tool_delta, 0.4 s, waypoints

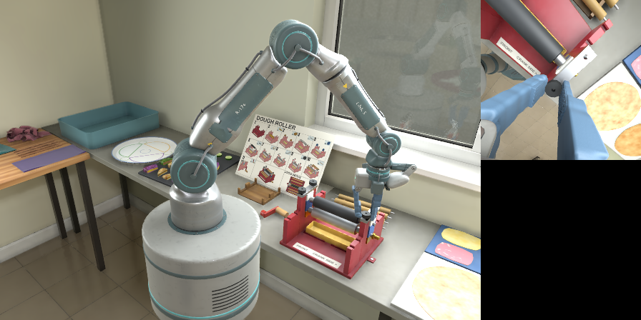R 398 651 969, 1 100 1, 98 0 -21, 25. Base. Camera 838, 0 43 90, 100 0 0

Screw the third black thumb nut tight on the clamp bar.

R497499499501500529490 B500500500
